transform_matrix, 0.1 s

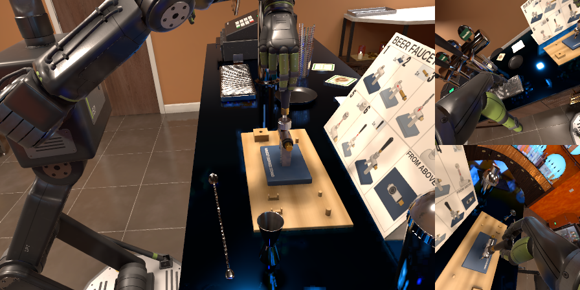R 544 -158 1169, 0 0 -100, -25 -97 0, 18, tips 15 29 124, 24 63 125, 6 63 125, -10 43 56, -22 42 51. L 322 262 1250, 0 0 -100, -100 0 0, 96, tips 15 12 123, 21 -106 124, 4 -106 125, -13 -107 122, -28 -104 102. Base. Camera 329 -750 1406, 8 85 -53, 99 -14 -8
right matrix: 0.968 -0.251 0.000 0.544 -0.251 -0.968 -0.001 -0.158 0.000 0.001 -1.000 1.169; gripper: 0.018; thumb: 0.015 0.029 0.124; index: 0.024 0.063 0.125; middle: 0.006 0.063 0.125; ring: -0.010 0.043 0.056; little: -0.022 0.042 0.051
left matrix: 0.001 -1.000 -0.003 0.322 -1.000 -0.001 -0.003 0.262 0.003 0.003 -1.000 1.250; gripper: 0.096; thumb: 0.015 0.012 0.123; index: 0.021 -0.106 0.124; middle: 0.004 -0.106 0.125; ring: -0.013 -0.107 0.122; little: -0.028 -0.104 0.102
base: 0.000 0.000 0.000

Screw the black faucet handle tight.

right matrix: 1.000 0.003 0.001 0.545 0.003 -1.000 0.001 -0.158 0.001 -0.001 -1.000 1.170; thumb: 0.015 0.028 0.124; index: 0.024 0.064 0.125; little: -0.021 0.042 0.051
left matrix: 0.001 -1.000 -0.003 0.322 -1.000 -0.001 -0.004 0.262 0.004 0.003 -1.000 1.250
